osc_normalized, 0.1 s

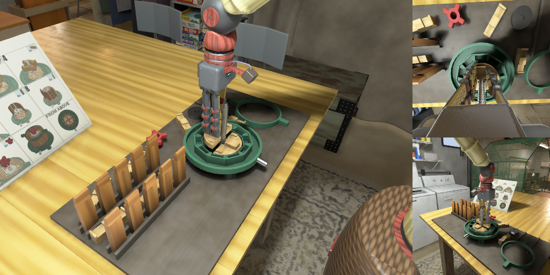R 565 59 107, 1 0 -100, 13 -99 0, 23. Camera 196 548 558, 49 -60 -63, -76 -64 2

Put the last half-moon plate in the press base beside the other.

[0.001, 0.002, -0.017, 0.000, 0.000, 0.000, 0.77]
